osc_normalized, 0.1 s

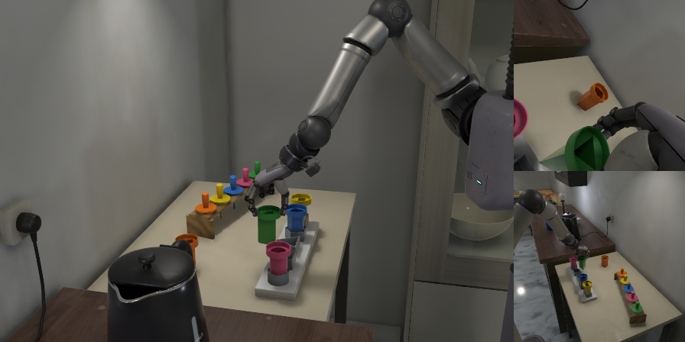R 524 -128 145, 0 0 -100, 98 -17 0, 46, tips 13 9 104, 20 68 105, 6 67 105, -8 35 48. Base. Camera 651 1008 658, -8 -94 -34, -100 10 -2

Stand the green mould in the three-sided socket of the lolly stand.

[-0.068, -0.047, -0.003, -0.001, -0.001, -0.109, 0.23, 0.000, 0.000, 0.000, 0.000, 0.000, 0.000, 0.000, 0.000, 0.000, 0.000, 0.000, 0.000, 0.000, 0.000, 0.000]
